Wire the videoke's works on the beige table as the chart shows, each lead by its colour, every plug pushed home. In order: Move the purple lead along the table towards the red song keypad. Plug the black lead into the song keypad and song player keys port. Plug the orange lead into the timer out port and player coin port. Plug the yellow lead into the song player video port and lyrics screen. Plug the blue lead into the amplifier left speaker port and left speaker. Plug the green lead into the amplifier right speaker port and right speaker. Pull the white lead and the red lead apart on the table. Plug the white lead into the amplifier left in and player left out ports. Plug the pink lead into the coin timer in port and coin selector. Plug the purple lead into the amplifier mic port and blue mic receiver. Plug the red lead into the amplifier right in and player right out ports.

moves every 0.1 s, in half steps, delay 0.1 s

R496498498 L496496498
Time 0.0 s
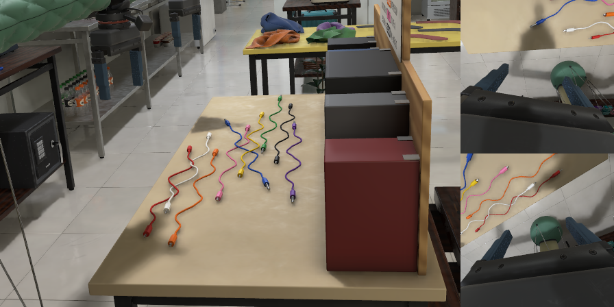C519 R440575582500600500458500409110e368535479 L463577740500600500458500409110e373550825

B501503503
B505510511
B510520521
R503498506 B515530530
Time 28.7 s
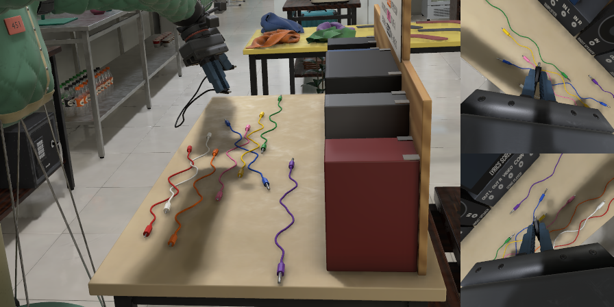C519 R491590627539587469438500422011e432503530 L494590695547586518535500406011e464548811

R514504388500486500500 L520504384500514500500e558512395
R514504388500484500500 L521504382498516499500e551514396
R513504389500484500500 L520504384498516499500e545510397
R513504389500484500500 L520504384498516499500e541508397
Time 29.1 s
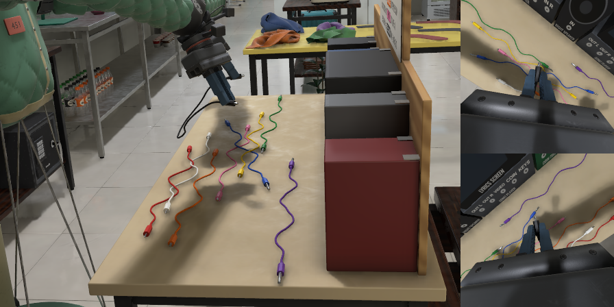C519 R494592606542587473446500416011e419505516 L498592674548587514527500404011e473549795

R512504391500484500500 L520502386498516499500e535510396
R514502392500484500500 L521502387498516499500e530508400
R515502390498486499500 L521504387498516499500e526506399
R513502394498486499500 L522504390500514500500e523504397
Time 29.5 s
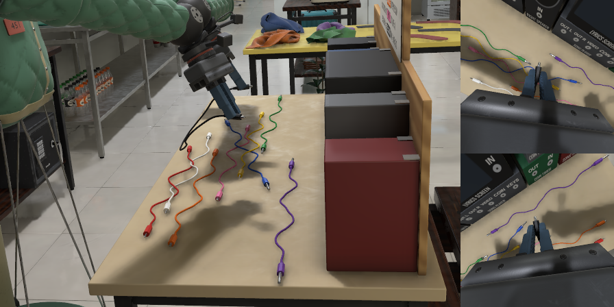C519 R497593583544587478456500410011e399509502 L502593650549587508516500401011e481550773

R514502392498484499500 L521504387500516500500e518508397
R514504392500484500500 L520504389498516499500e513508398
R514504392500484500500 L520504389498516499500e509504396
R513502394501484498500 L522504390498514499500e507500397
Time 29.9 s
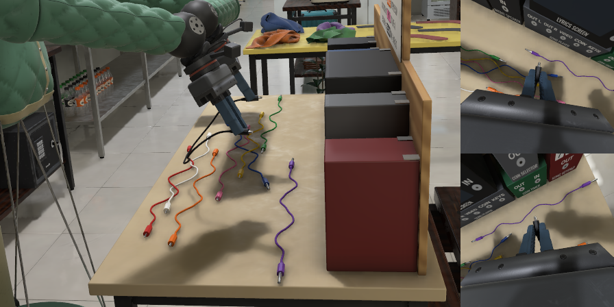C519 R500595560546587483466500406011e381513493 L507594626550587503505501400011e484550753

R515504395499484497500 L522506390498514499500
R518514401498486499500 L525514398498514499500
R524524411500488500500 L529524407498514499500
R533538420500490500500e508512502 L539538419498512499500e488540417
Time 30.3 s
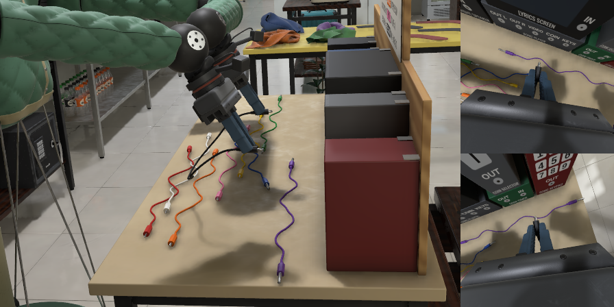C519 R504598537548587489477500403011e368518488 L513598601549587498495500400011e485551729

R539548430500490500500e524508506 L542550429498510499500
R544560446498492499500e544510512 L547564446498508499500
R548572455498494499500 L551574455498506499500
R551582464498496499500 L554582465498506499500
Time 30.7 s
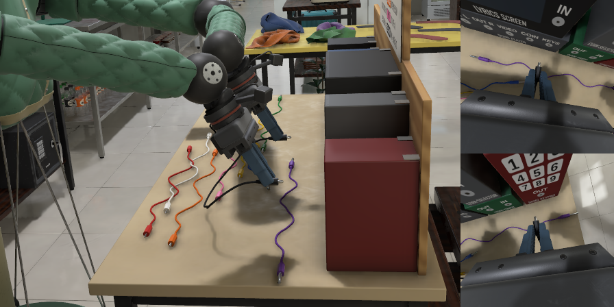C519 R513611523549587492483500401011e373520489 L523611588549587495489500401011e482559717

R553582469500496500500 L554584470
R543566479 L544568480499504497500e483532450
R530544486499498497500 L530546486
R514522494499498497500 L516522495
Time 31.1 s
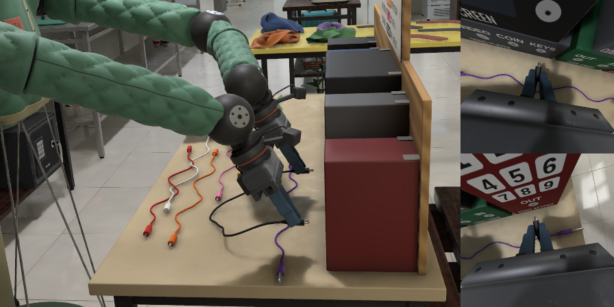C519 R522625518549587493485500401011e381524492 L531625582550587494486500401011e480564711

R504510497 L505512498
hold
R501498503
L501498503
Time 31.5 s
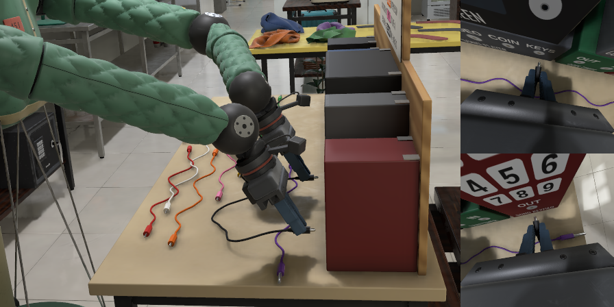C519 R523628517550587493486500401011e384525493 L533628581550586493486500401011e479566709

L501498503
hold
hold
L497494505
R497494505 L499494506
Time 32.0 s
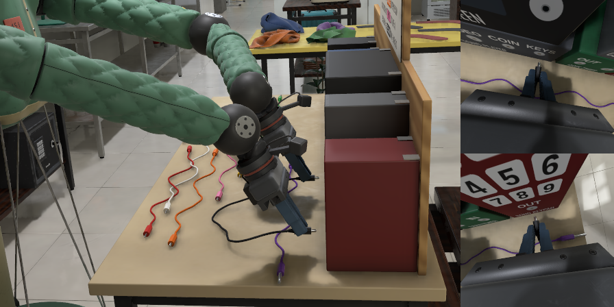C519 R524628517550587493486500401011e384525493 L533628581550586493486500401011e479566709

R499494506 L501496507
hold
hold
L497496501
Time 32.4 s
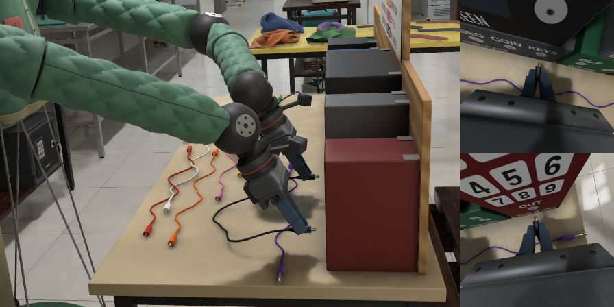C519 R524628518550587493486500401011e385525493 L533628582550586493486500401011e479566710

R499496502 L500496500
R509498500499498502500 L509496500500502500500
R516498499 L517496502499504502500
R520498501500498500500 L520498501
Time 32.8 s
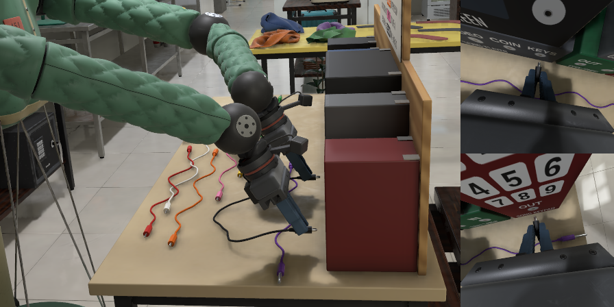C519 R525628517549587493487500401011e385525493 L534628582550586493486500401011e479566709

R516496499 L518498500
R514496499 L514496499
R513494500 L516494499
R519496499 L521496500
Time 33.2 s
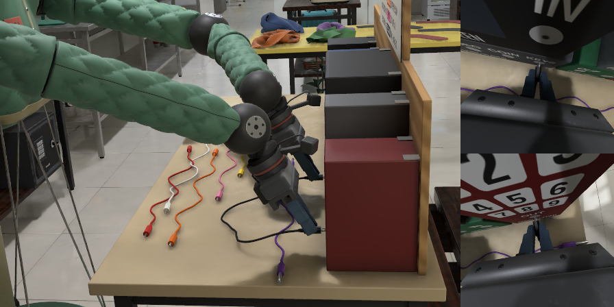C519 R528628517549587494488500401011e388526495 L538628582549587492485500401011e479566708

R521496500 L521496500
Re533504515
hold
R507496499
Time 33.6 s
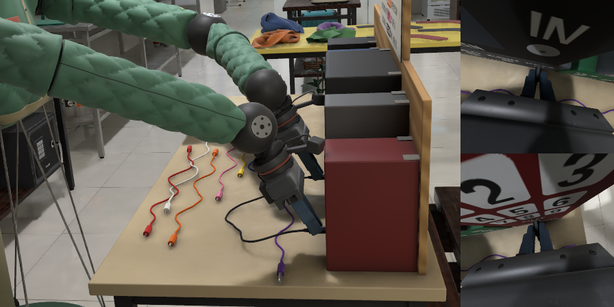C519 R530628517548587494487500401011e391525496 L540628582547588493485500401011e478566707

hold
R504496500
R500496500 L502498501
R496496503499500497512 L497498501500500496512e496500486
R495496502 Le496496486
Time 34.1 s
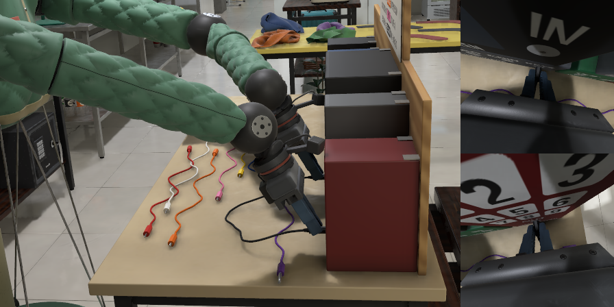C519 R530628517548587494487500401011e391525496 L540628582548588493485500401011e478566707

R496496503
L496496503
R493488505 L491486504
R482468504 L481470506
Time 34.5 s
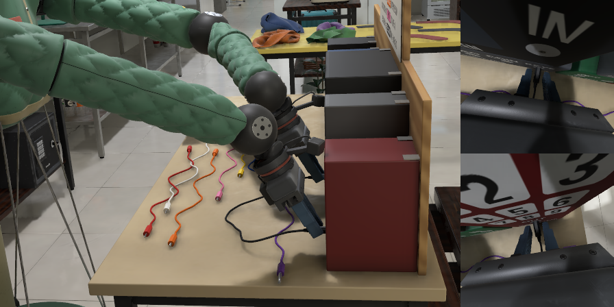C519 R531628517549587494488500401023e390525495 L540628581549587493485501401023e479565708

R470454505500504500500 L471456512498496499500
R459454510500514500500 L463454528498488499500
R451462515500524500500 L457464547500480500500
R448480518498530499500 L455480560500472500500e504504522
